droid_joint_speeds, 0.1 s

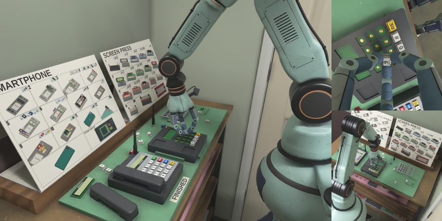R joints 2 19 120 -8 46 -117, 346 -41 82, -21 -10 -97, -51 86 3, 13, tips 0 -15 146, 13 7 146, -12 7 146. Torso joints 282. Base. Camera 159 755 526, 29 -86 -41, -95 -32 2

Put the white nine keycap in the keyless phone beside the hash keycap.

[0.08, 0.07, -0.01, -0.16, 0.14, -1.30, 1.00, 0.000, 0.000, 0.000, 0.000, 0.000, 0.000, 0.000, 0.000, 0.000, 0.000, 0.000, 0.000, 0.00]
